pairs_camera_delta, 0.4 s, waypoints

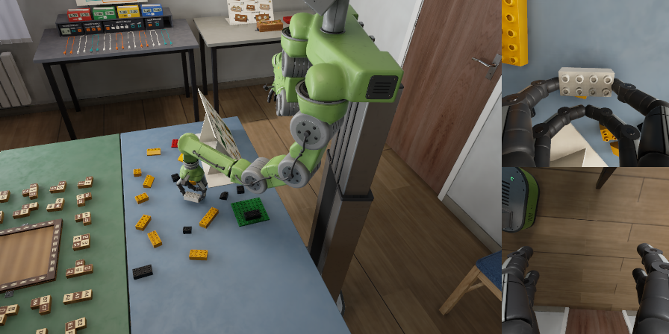R 145 -322 1855, -2 76 65, -39 -60 70, 126, tips 18 -74 147, 18 74 147, -18 74 147, -18 -74 147. L -236 105 1455, -3 76 65, -96 -20 19, 57, tips 19 37 146, 18 -36 146, -18 -6 139, -18 6 139. Base. Camera 1074, 2 -76 -65

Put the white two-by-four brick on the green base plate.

R: position x=+0 y=+0 z=+0 index index_x=+0 index_y=+0 index_z=+0 middle middle_x=+0 middle_y=+0 middle_z=+0 ring ring_x=+0 ring_y=+0 ring_z=+0 | L: position x=+159 y=+0 z=-22 rotation rx=+0.1 ry=-17.9 rz=-16.4 grip=-15 thumb thumb_x=+0 thumb_y=-30 thumb_z=-9 index index_x=+0 index_y=+42 index_z=-15 middle middle_x=+0 middle_y=+9 middle_z=-4 ring ring_x=+0 ring_y=-9 ring_z=-4 | base forward=+0 left=+0 turn_left=+0.0
